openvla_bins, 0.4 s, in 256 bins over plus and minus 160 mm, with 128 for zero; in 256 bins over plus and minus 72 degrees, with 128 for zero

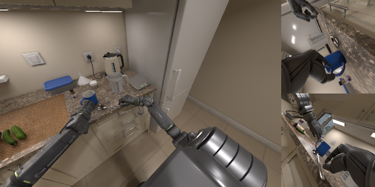R -140 79 656, -69 45 57, -70 -63 -34, 0, tips 13 32 104, 14 47 105, 5 37 62, -9 34 56, -18 33 50. L -346 79 587, -77 -10 63, -58 53 -62, 12, tips 13 -22 104, 13 -57 106, 5 -36 63, -8 -33 55, -18 -33 50. Camera 518, 0 -76 -65

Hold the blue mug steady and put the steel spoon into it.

135 131 127 128 127 129 2 128 128 128 128 128 128 128 128 128 128 128 128 128 128 128 128 128 128 128 128 128 37 128 128 128 128 128 128 128 128 128 128 128 128 128 128 128
